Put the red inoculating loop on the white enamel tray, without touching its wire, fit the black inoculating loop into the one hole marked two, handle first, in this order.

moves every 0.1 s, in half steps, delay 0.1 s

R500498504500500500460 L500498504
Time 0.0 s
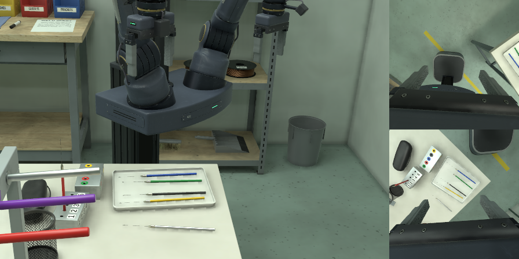C524 R480591543500600500565500576110e453536617 L560602617500600500435500424110e553539696

R496508498500496506460
R490522486502490514460
R483536477505486522500
R481546473507482528460
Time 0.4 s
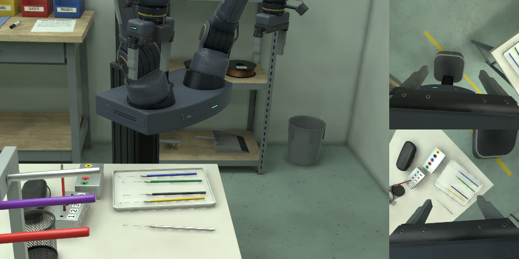C524 R478594541493600501561503579089e455537615 L560601618500600500435500424110e553539696

R479548473507480528460
R479546471507480530468
R477546469505482530500
R479546469505482530500
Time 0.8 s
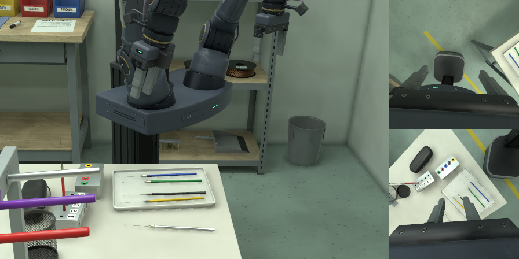C524 R474605534471596504547510588036e463541606 L560602617500600500435500424110e553539696

R479546469507480530500
R479546469507480530500
R479546469505480528500
R479544469505480528500
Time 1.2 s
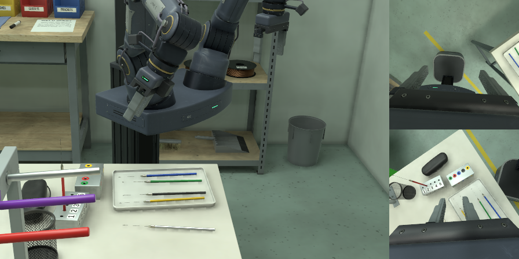C524 R469616526450587504531514594036e471548597 L561602617500600500435500424110e553539696

R481544469505480530500
R481542467505480530500
R481542467507480530500
R481542467507480530500
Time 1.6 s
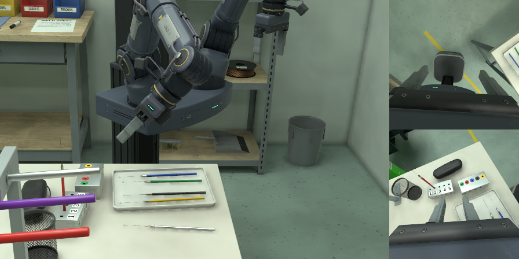C524 R465626518432574498514514598036e479556590 L561602617500600500435500424110e553539696

R483544467505480528500
R483544467505480530500
R481542467507480530500
R483542467507480528500
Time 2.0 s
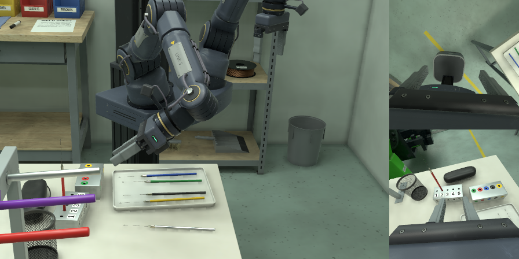C524 R461636510418557491496510599036e486566584 L560602618500600500435500424110e553539696

R483540467505482528500
R487540466505482528500
R489532472505484524500
R491524480503486518500
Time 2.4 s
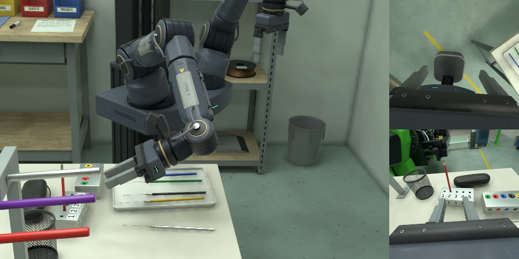C524 R458645503410540482481503598036e492579579 L560602617500600500435500424110e553539696

R492514490502492510500
R496504498500496504500
hold
hold
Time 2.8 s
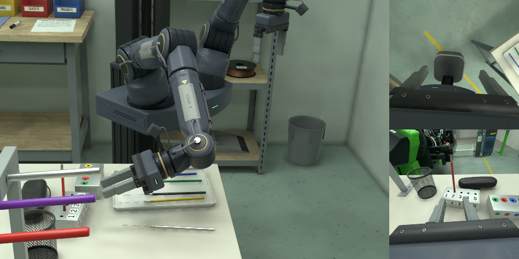C524 R457648500409534478476500597036e494585577 L560602617500600500435500424110e553539696

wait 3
R500496504
hold
R498496504
hold
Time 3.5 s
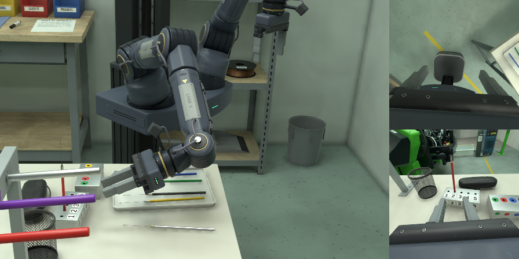C524 R457648500409534477476500597036e494584577 L560602617500600500435500424110e553539696

hold
R478504499
R456510493
R440512490
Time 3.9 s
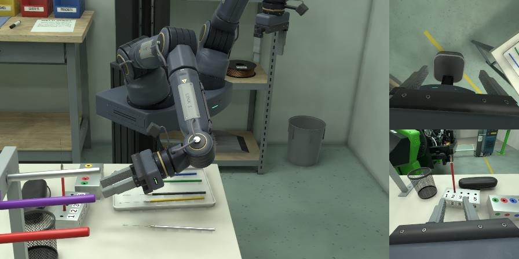C524 R455648500409534477476500597036e493584577 L561602618500600500435500424110e553539696

R438510488500500500500
R440506488
R448502490
R460498493500500500500
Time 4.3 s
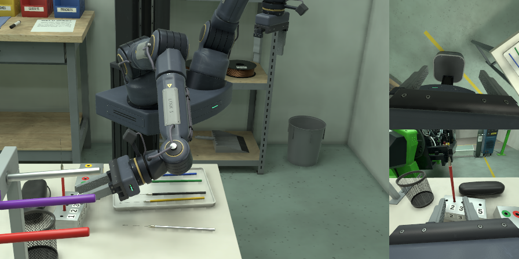C524 R442651497409534478476500597036e488586574 L560602617500600500435500424110e553539696

R474498497
R486496500
hold
hold
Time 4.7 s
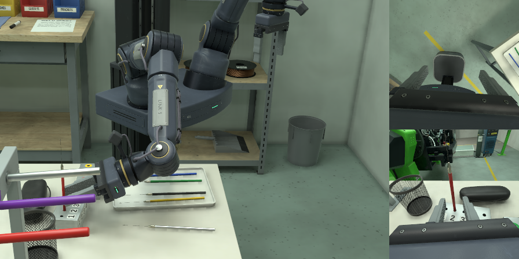C524 R436651495409534478476500597036e485586573 L560602618500600500435500424110e553539696

hold
R500498502500500500464
hold
hold
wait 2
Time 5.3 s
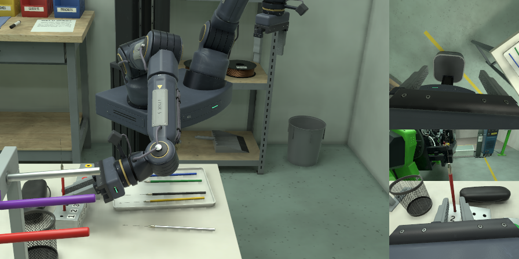C524 R436651495409534478476500597015e485586573 L560602617500600500435500424110e553539696

hold
R500486504
R500464504
R500442504
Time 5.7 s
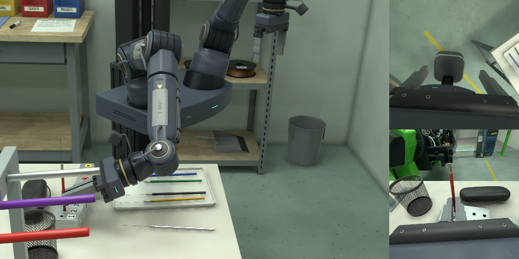C524 R436650495409534478476500597005e485586573 L560602617500600500435500424110e553539696

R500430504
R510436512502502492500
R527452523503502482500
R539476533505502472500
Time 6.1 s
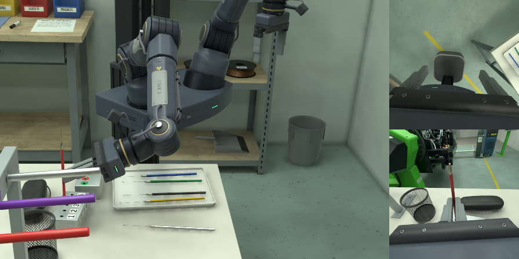C524 R437638496410537478477500597005e483576577 L560602618500600500435500424110e553539696

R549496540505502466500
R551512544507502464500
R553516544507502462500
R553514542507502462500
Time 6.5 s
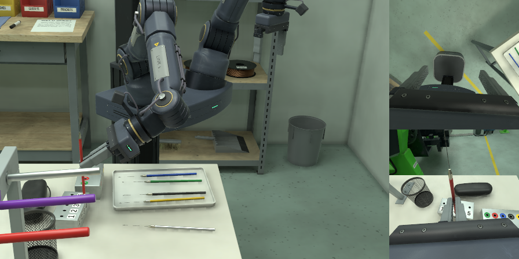C524 R447636504420557481478501597005e480565583 L561602618500600500435500424110e553539696

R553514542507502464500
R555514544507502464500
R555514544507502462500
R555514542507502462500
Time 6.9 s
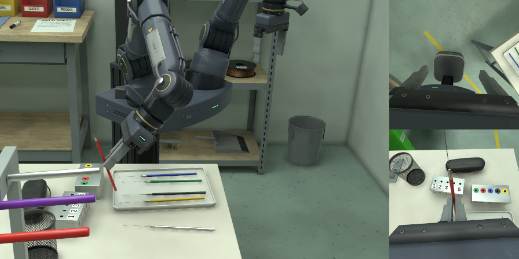C524 R459640513439578485479502598005e474557588 L560602617500600500435500424110e553539696

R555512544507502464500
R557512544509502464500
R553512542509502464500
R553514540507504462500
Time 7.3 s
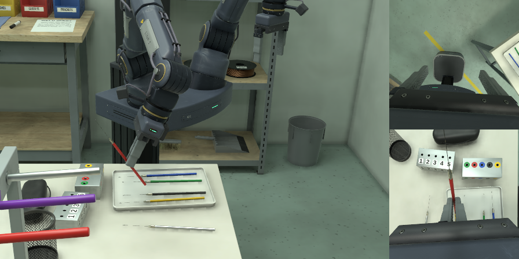C524 R471643522462592491481502598005e468552592 L560602618500600500435500424110e553539696

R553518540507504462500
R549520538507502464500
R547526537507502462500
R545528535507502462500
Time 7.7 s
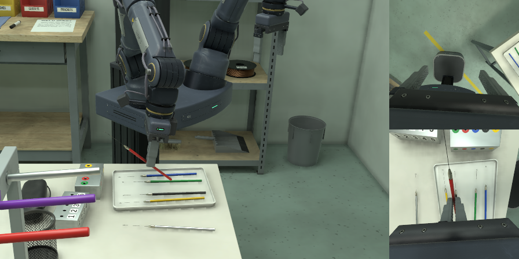C524 R482647530489599496484502599005e462549595 L560602618500600500435500424110e553539696

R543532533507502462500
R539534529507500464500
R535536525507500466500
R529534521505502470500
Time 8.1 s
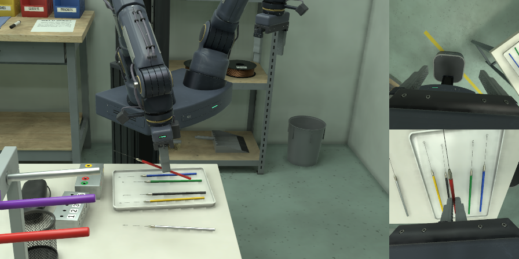C524 R492655536517599502485501599005e456551594 L560602618500600500435500424110e553539696

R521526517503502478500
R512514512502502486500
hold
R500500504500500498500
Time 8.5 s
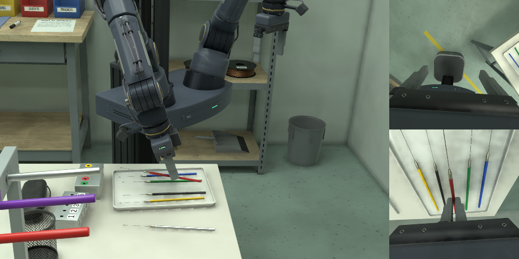C524 R496661539533594504487500599005e452554591 L560602617500600500435500424110e553539696

hold
hold
R500502502500500494500
R500506502502500488500
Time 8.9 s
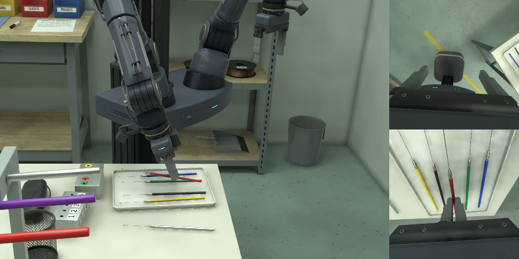C524 R496661540534594504487500599005e451554591 L560602618500600500435500424110e553539696

R500508504503500484500
R500510504501500484500
R500514504501500484500
R500516504502502486500
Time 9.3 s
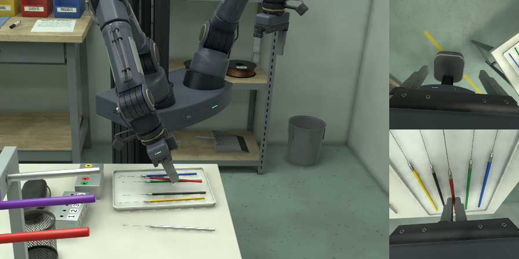C524 R497663540543590506487500599005e447557589 L560602617500600500435500424110e553539696

R500516502502502490500
R502514502
R500508502
hold
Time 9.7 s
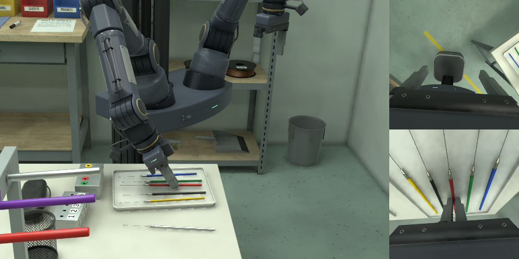C524 R497667540550586507488500599005e444561586 L560602617500600500435500424110e553539696

hold
R500498504
R500498504500500500515
hold
hold
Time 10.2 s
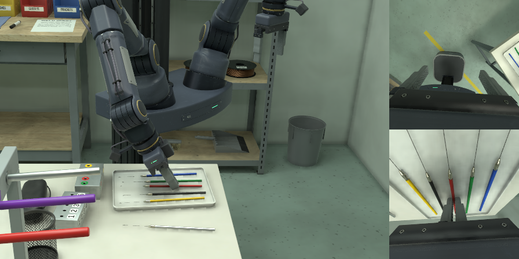C524 R497667540550586507487500599006e444561586 L560602618500600500435500424110e553539696

hold
R500496502
R500480500
R502466496498500502500
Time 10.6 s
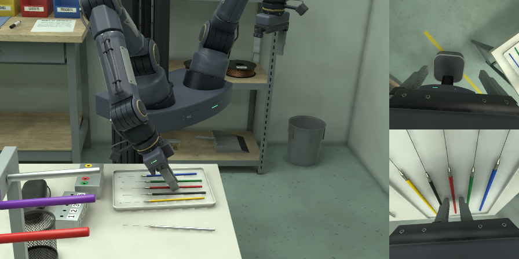C524 R497667540550586507488499599020e444561586 L560602617500600500435500424110e553539696

R505470484496498512500
R509486472497498522500
R513504470497498522500 L500500502
R509518476497500518500
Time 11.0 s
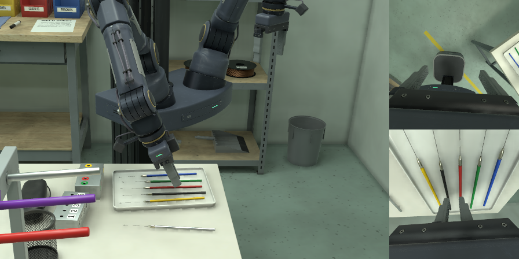C524 R498662535541591505486500599020e449558587 L561602618500600500435500424110e553539696

R504526486498500512500
R500524496
R500514502
hold
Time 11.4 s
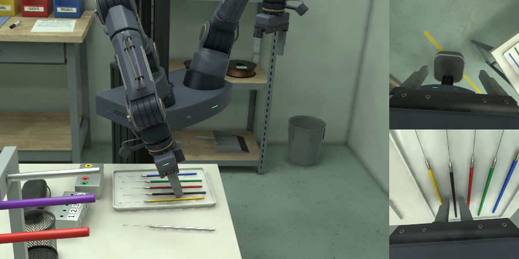C524 R499668532534594505486500599020e454561584 L560602617500600500435500424110e553539696

R500500504
hold
R500500504500500500480
hold
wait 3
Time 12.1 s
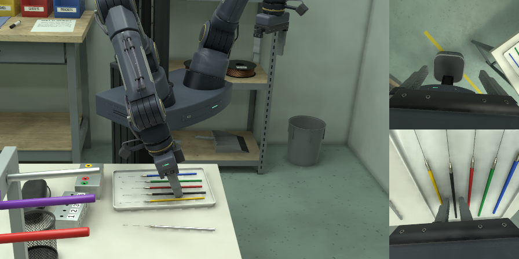C524 R499668532534594505486500599016e454561584 L560602618500600500435500424110e553539696

hold
R500496502
R498478502
R496456502498500502500
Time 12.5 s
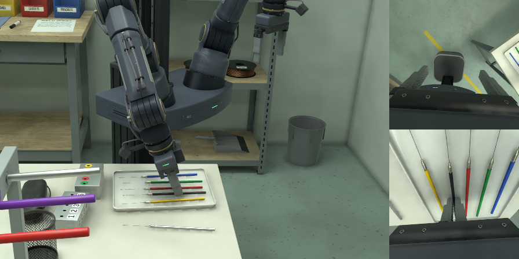C524 R499667532534594505486500599005e454561584 L560602617500600500435500424110e553539696

R488440496496500512500
R478436491497500524500
R472436485495498532500
R465446483493498534500
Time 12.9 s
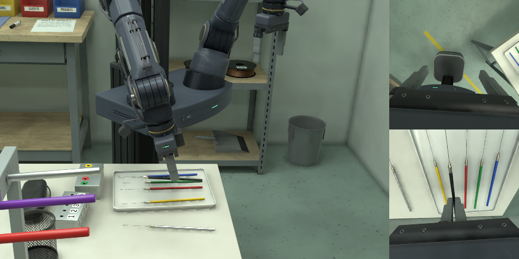C524 R496655530522597502486501599005e456555589 L560602618500600500435500424110e553539696

R459454479493498536500
R453460477493498538500
R451472476493498538500
R449476472491498538500
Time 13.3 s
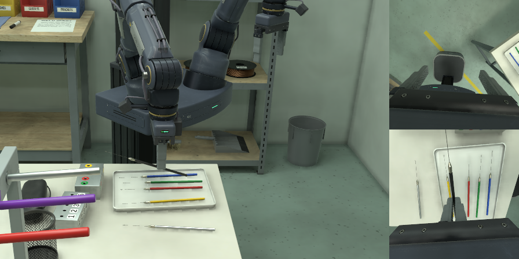C524 R487646525496600498484502599005e462552592 L560602617500600500435500424110e553539696

R447482472491498536500
R445484472493498536500
R445486470493498538500
R445486470493498538500
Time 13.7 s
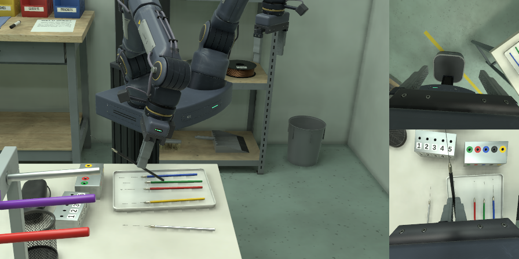C524 R475642518469595492482502598005e468553591 L560602617500600500435500424110e553539696

R445486470491498538500
R445486470491498536500
R445486470493498536500
R445486470493498536500
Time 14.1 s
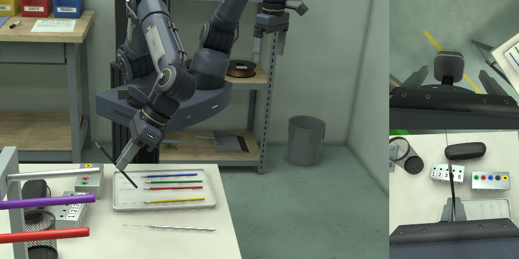C524 R463640511444582487480502598005e474558588 L560602617500600500435500424110e553539696

R447484470491498538500
R447482470491498538500
R447482470493498538500
R449484472493498536500
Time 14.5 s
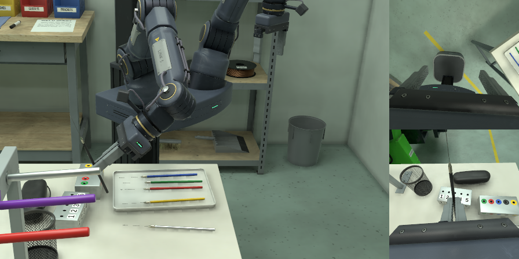C524 R451637504424562482478502598005e480564584 L560602617500600500435500424110e553539696

R449488474493498536500
R451492474493498532500
R457506477495498526500
R466522485497498518500
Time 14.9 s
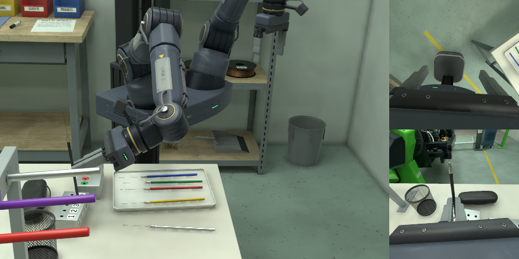C524 R441635497411541479477500597005e484573579 L560602617500600500435500424110e553539696

R478528493496498510500
R488524498
R494512502500500500500
hold
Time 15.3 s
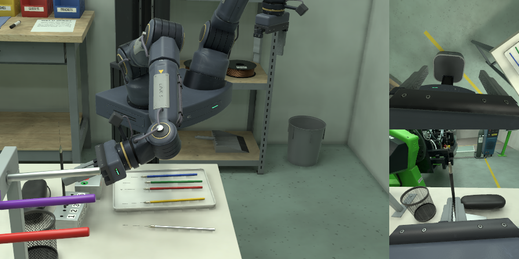C524 R436641495409534477476500597005e485579576 L560602617500600500435500424110e553539696

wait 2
R502498504
R502502504
R500506504
R498508504
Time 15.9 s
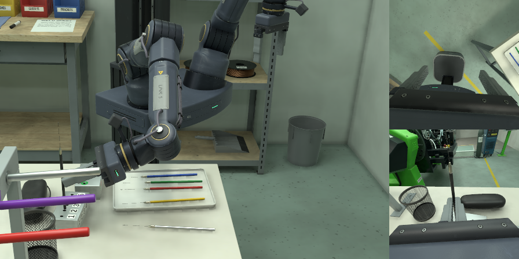C524 R436642495409535478476500597005e485580576 L560602617500600500435500424110e553539696

R500506504
hold
hold
hold
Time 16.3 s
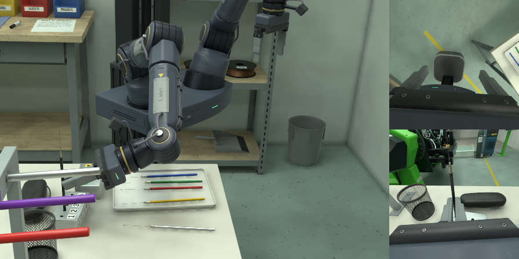C524 R436643496409534478476500597005e486581575 L560602617500600500435500424110e553539696

R500508502
R500518502
R500526502
R500526502
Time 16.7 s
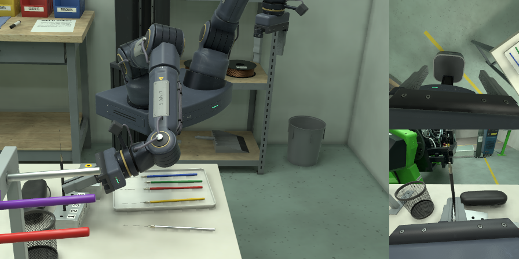C524 R436646495409534478476500597005e486583575 L560602617500600500435500424110e553539696

R500522504
R500514504
R500506504
hold
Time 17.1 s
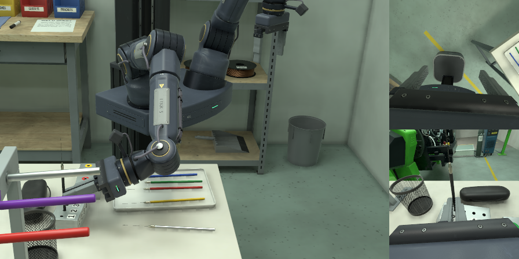C524 R436651496409535478476500597005e486586574 L560602617500600500435500424110e553539696

hold
R498498502500500500531
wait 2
R500498504
hold
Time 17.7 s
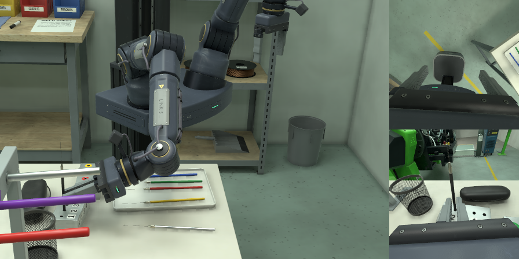C524 R436651495409535478476500597017e486586574 L560602617500600500435500424110e553539696

hold
R502496504
R518496507
R538494511
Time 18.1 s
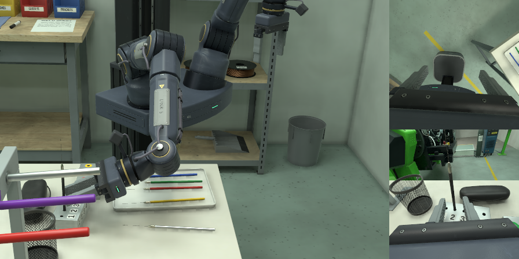C524 R437651496409534478476500597036e486586574 L560602617500600500435500424110e553539696

R561488516
R571480520
R571468520
R565458520
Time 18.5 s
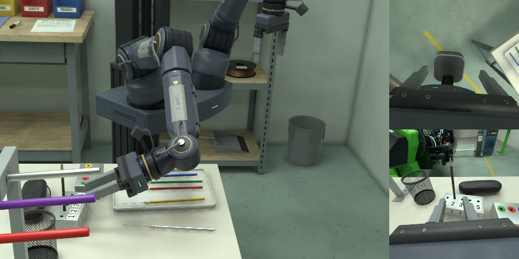C524 R450648499409535477476500597036e492585576 L561602617500600500435500424110e553539696

R553460516
R540468513
R520482507
hold
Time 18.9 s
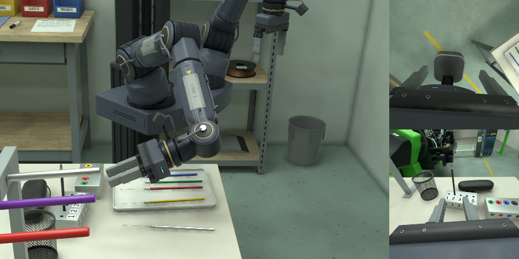C524 R460641501409535477476500597036e496581580 L560602617500600500435500424110e553539696

R498498504
hold
hold
hold
